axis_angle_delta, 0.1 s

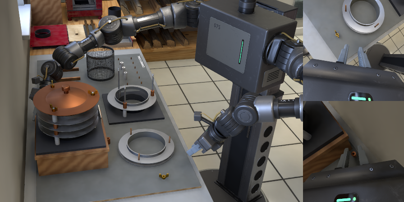R 808 -334 64, 58 51 -64, 66 -75 0, 25. L 476 215 121, 20 -55 -81, -94 -35 0, 28. Base. Camera 1291 1017 1019, -52 -67 -53, -80 60 3

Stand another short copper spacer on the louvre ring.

right position: -0.3 0.4 -1.2; gripper: 2.5
left rotation: 0.77 0.60 -0.21 0.1
base: 0.0 0.0 0.0
